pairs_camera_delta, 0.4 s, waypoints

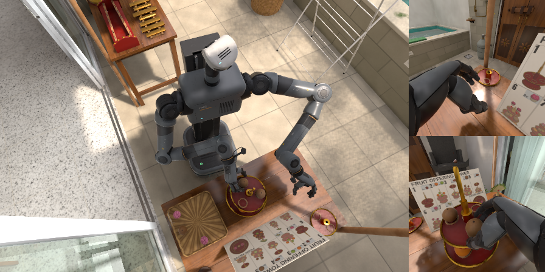R 190 229 1107, 64 47 61, -33 88 -34, 56, tips 17 10 123, 27 83 125, 6 83 124, -13 40 66. L 499 293 1131, -2 83 55, -100 -7 6, 57, tips 17 -10 124, 27 -83 125, 6 -83 125, -13 -40 66. Base. Camera 1335, -3 -37 -93

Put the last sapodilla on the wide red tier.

R: position x=-41 y=+8 z=-33 rotation rx=+0.2 ry=-0.2 rz=+3.4 grip=+1 thumb thumb_x=+0 thumb_y=+0 thumb_z=+0 index index_x=+0 index_y=+1 index_z=+0 middle middle_x=+0 middle_y=+0 middle_z=+0 ring ring_x=+0 ring_y=+0 ring_z=+0 | L: position x=+0 y=+0 z=+0 grip=+1 thumb thumb_x=+0 thumb_y=-1 thumb_z=+0 index index_x=+0 index_y=+1 index_z=+0 middle middle_x=+0 middle_y=+1 middle_z=+0 ring ring_x=+0 ring_y=+0 ring_z=+0 | base forward=+0 left=+0 turn_left=+0.0
